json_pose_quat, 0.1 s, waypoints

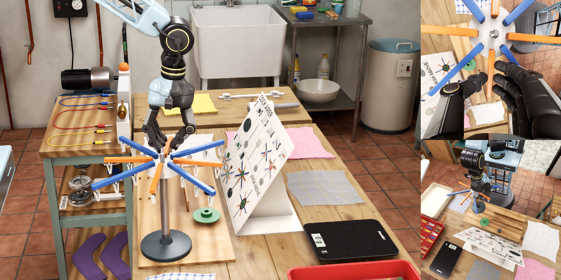R 595 74 1081, -11 1 -99, -97 22 10, 11, tips 0 -19 176, 30 15 178, 0 15 177, -30 15 178. Camera 499 -1281 1714, 14 90 -42, 99 -15 0
{"arm": {"position": [0.595, 0.074, 1.081], "rotation": [0.039, 0.623, -0.781, -0.036], "gripper": 0.011, "thumb": [0.000, -0.019, 0.176], "index": [0.030, 0.015, 0.178], "middle": [0.000, 0.015, 0.177], "ring": [-0.030, 0.015, 0.178]}}

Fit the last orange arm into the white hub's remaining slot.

{"arm": {"position": [0.595, 0.074, 1.089], "rotation": [0.037, 0.623, -0.781, -0.038], "gripper": 0.019, "thumb": [0.000, -0.023, 0.176], "index": [0.030, 0.020, 0.178], "middle": [0.000, 0.020, 0.177], "ring": [-0.030, 0.018, 0.179]}}
